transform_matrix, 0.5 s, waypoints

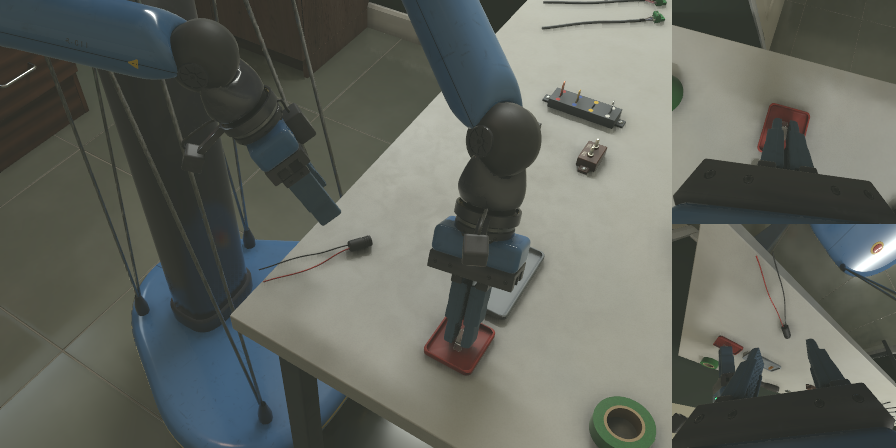R 281 -119 91, 45 22 -86, -75 62 -24, 60. L 500 -154 25, 12 -46 -88, -99 -11 -8, 9. Camera 665 -606 708, -40 55 -73, 82 57 -3
right matrix: -0.480 -0.751 0.453 0.281 -0.757 0.616 0.219 -0.119 -0.443 -0.238 -0.864 0.091; gripper: 0.060
left matrix: 0.058 -0.991 0.120 0.500 -0.884 -0.107 -0.456 -0.154 0.465 -0.080 -0.882 0.025; gripper: 0.009

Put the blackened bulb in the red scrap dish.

right matrix: -0.482 -0.752 0.450 0.281 -0.758 0.615 0.217 -0.119 -0.440 -0.236 -0.866 0.090
left matrix: 0.058 -0.991 0.120 0.500 -0.884 -0.107 -0.456 -0.154 0.464 -0.079 -0.882 0.025; gripper: 0.021
